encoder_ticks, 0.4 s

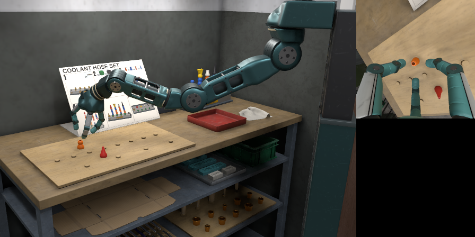R joints -24 57 53 -23 -56 -155, 735 232 83, 32 1 -95, -95 -3 -32, 51, tips 0 -34 152, 30 17 152, -29 17 152. Torso joints 603. Base. Camera -7 1323 548, 31 -90 -31, -94 -33 2
1777,2697,2655,1788,1410,286,51,0,-34,152,30,17,152,-29,17,152,603,0,0,2048

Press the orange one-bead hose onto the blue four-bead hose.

1771,2699,2627,1774,1438,308,51,0,-34,152,30,17,152,-30,17,152,603,0,0,2048
